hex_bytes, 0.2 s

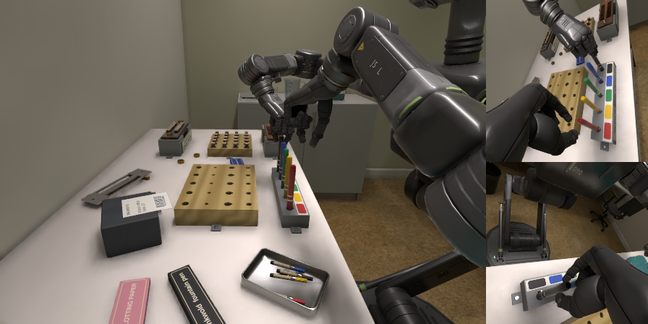R 118 258 800, 0 100 0, 74 0 -67, 9, tips 15 30 125, 15 63 126, 6 44 74, -10 40 66, -22 39 60. L 140 179 560, 0 100 0, 57 0 -82, 5, tips 15 -32 124, 15 -61 126, 7 -43 74, -10 -40 66, -22 -39 59. Base. Camera 402, 0 39 92, 100 -1 0

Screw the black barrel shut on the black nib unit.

7FD8047FD7FD7F42B1E918008008008008008008008008008008008008008008007F9802802800800800F0B800800800800800800800800800800800800800800800800800800
